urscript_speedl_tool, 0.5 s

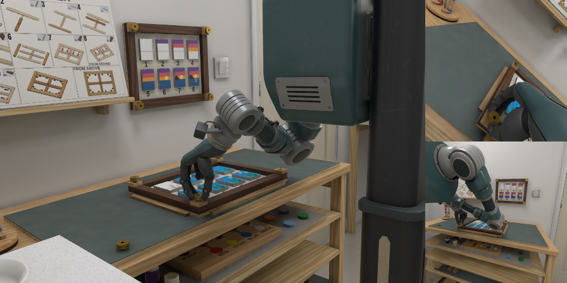R -44 293 874, 0 100 0, -80 0 61, 17, tips 12 31 124, 24 62 125, 6 63 124, -10 41 57, -22 41 51. Base. Camera 357, -1 19 98, 100 4 0

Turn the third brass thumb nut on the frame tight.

speedl(in_tool([-0.001, 0.000, 0.000, 0.00, 0.00, 0.00]), a=5)
rq_move(198)
set_thumb([-0.014, -0.061, 0.022])
set_index([0.004, 0.031, 0.010])
set_middle([0.002, 0.030, 0.012])
set_ring([0.001, 0.002, -0.002])
set_little([0.000, 0.000, 0.000])
set_base([0.000, 0.000, 0.000])
